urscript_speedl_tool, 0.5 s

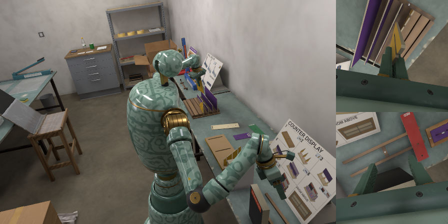R 329 730 622, 34 92 -21, -4 -21 -98, 60. L 158 711 1684, 14 99 10, -91 17 -39, 3. Base. Camera 933, -6 48 87, 99 13 0

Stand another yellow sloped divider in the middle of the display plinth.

speedl(in_tool([0.000, 0.000, 0.000, 0.00, 0.00, 0.00]), a=5) # right
rq_move(116) # right
speedl(in_tool([0.222, -0.009, 0.041, 0.30, 0.01, -0.63]), a=5) # left
rq_move(255) # left
set_base([0.000, 0.000, 0.000])
